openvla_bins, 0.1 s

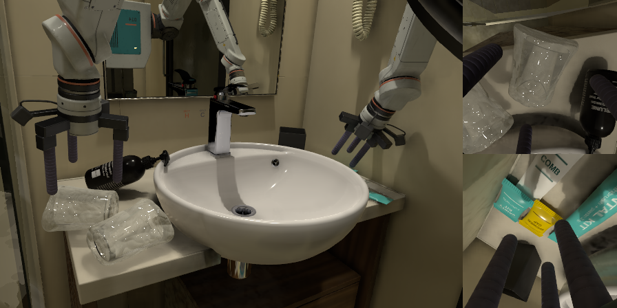R 322 2 963, -28 68 68, 38 73 -57, 51. L -279 37 640, -18 87 45, -56 -47 68, 112. Camera 361, 6 -95 -31

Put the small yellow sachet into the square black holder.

128 128 127 128 128 128 112 128 128 128 128 128 128 246
